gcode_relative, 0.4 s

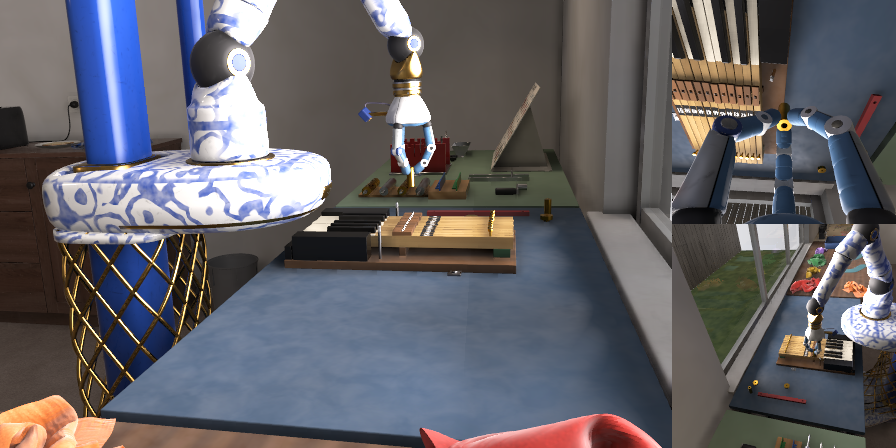R 348 276 915, 1 -1 -100, 44 90 -1, 10, tips 0 -13 146, 11 6 145, -12 7 145. Base. Camera 534 -1157 1137, -23 95 -23, 97 23 -5

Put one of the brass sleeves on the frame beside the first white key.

G91 G1 X-20.6 Y-17.6 Z-20.6 A0.1 B-0.4 C-3.1 S0.0
